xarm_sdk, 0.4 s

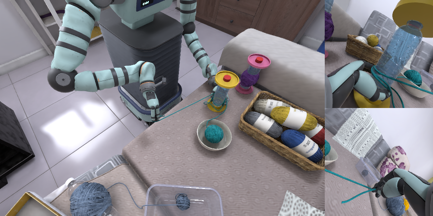R 453 -281 139, 38 -25 -89, 77 -44 46, 0, tips 12 44 102, 19 38 104, 3 36 105. L 535 55 35, 36 -90 -26, -93 -37 0, 45, tips 14 -14 104, 18 -73 107, 4 -72 105. Camera 735 -471 677, -46 37 -81, 67 74 -4
right.set_servo_cartesian([452.6, -280.7, 138.9, 152.6, 1.3, 59.3])
right.set_gripper_position(0)
right.move_thumb(11.7, 43.7, 101.9)
right.move_index(18.7, 37.6, 103.9)
right.move_middle(2.7, 36.4, 104.6)
left.set_servo_cartesian([535.2, 55.1, 34.9, -179.1, -75.0, -69.2])
left.set_gripper_position(479)
left.move_thumb(13.8, -14.0, 104.2)
left.move_index(17.8, -72.5, 107.0)
left.move_middle(3.9, -71.6, 105.4)

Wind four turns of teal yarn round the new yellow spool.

right.set_servo_cartesian([455.4, -395.5, 133.5, 148.7, 2.4, 45.5])
right.move_thumb(15.3, 57.2, 95.2)
right.move_index(15.5, 26.1, 97.5)
right.move_middle(4.5, 30.2, 101.4)
left.set_servo_cartesian([534.8, 54.9, 33.2, -180.4, -74.9, -67.9])
left.set_gripper_position(322)
left.move_thumb(13.9, -32.9, 100.2)
left.move_index(17.6, -68.0, 107.2)
left.move_middle(3.6, -59.3, 103.3)
